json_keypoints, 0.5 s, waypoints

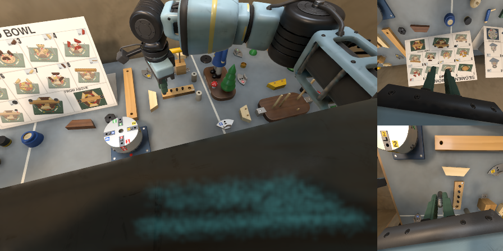R 500 -34 134, 0 -1 -100, 98 22 0, 13. L 467 380 315, 58 -1 -82, 30 94 19, 21. Base. Head -15 60. Camera 111 -17 540, 48 -13 -87, -26 -97 0
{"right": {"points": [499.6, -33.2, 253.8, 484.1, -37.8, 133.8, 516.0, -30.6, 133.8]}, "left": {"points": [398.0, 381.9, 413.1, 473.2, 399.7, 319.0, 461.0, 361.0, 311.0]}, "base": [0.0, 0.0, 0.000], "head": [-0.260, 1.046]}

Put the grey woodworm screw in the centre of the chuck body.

{"right": {"points": [397.9, 110.3, 293.4, 389.3, 105.2, 173.4, 407.0, 115.2, 173.4]}, "left": {"points": [397.9, 381.9, 413.1, 473.1, 399.7, 319.0, 460.9, 361.0, 311.0]}}
